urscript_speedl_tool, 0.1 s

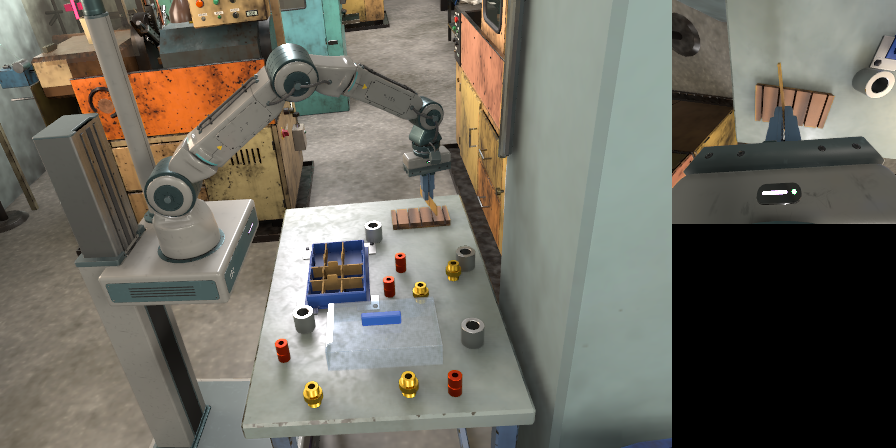R 163 705 1260, 1 100 0, -98 1 -20, 2. Base. Camera 796, -6 52 85, 99 11 0

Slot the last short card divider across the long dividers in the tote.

speedl(in_tool([0.037, 0.146, -0.001, 0.02, 0.00, -0.68]), a=5)
rq_move(255)
set_base([0.000, 0.000, 0.00])
